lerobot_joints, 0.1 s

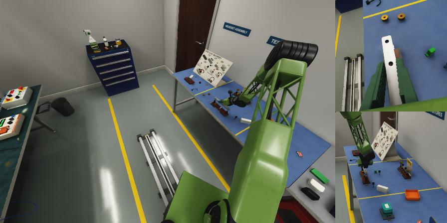R joints 1 59 101 -75 -38 -154, 979 134 85, 42 59 -68, 82 -58 0, 20. Torso joints 816. Base. Camera 9 230 892, 58 29 -76, 45 -89 0
{"j1.pos": 0.6, "j2.pos": 59.3, "j3.pos": 100.8, "j4.pos": -75.2, "j5.pos": -38.3, "j6.pos": -153.5, "grip.pos": 19, "t1.pos": 815.5, "forward.pos": 0.0, "left.pos": 0.0, "turn_left.pos": 0.0}

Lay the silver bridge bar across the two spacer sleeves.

{"j1.pos": 0.6, "j2.pos": 59.4, "j3.pos": 101.1, "j4.pos": -74.5, "j5.pos": -38.4, "j6.pos": -154.2, "grip.pos": 0, "t1.pos": 815.6, "forward.pos": 0.0, "left.pos": 0.1, "turn_left.pos": 0.0}
